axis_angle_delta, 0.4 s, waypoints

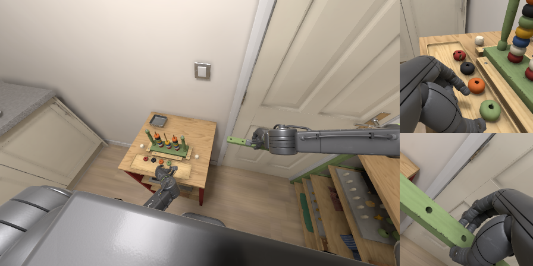R 459 -154 1097, 0 0 -100, 100 -2 0, 23, tips 13 22 104, 20 57 105, 5 58 105, -8 36 47, -18 35 43. L 369 266 843, 69 0 -73, 0 -100 0, 22, tips 13 -15 104, 12 -63 105, 5 -36 62, -8 -34 55, -18 -33 50. Base. Head 12 54. Camera 124 15 1581, 57 12 -81, 21 -98 0

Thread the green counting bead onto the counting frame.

right position: 0.0 0.0 0.0; rotation: -0.29 -0.95 0.09 0.1; gripper: 0.8; thumb: 0.1 1.5 -0.5; index: -0.2 -0.8 -0.2; middle: 0.0 -0.7 -0.2; ring: 0.0 0.0 0.0; little: 0.0 0.0 0.0
left position: 2.4 0.0 -2.1; rotation: -0.12 0.99 -0.05 0.5; gripper: 2.3; thumb: 0.0 -0.1 0.0; index: 0.0 0.1 0.0; middle: 0.0 -0.1 0.0; ring: 0.0 0.0 0.0; little: 0.0 0.0 0.0
base: 0.0 0.0 0.0
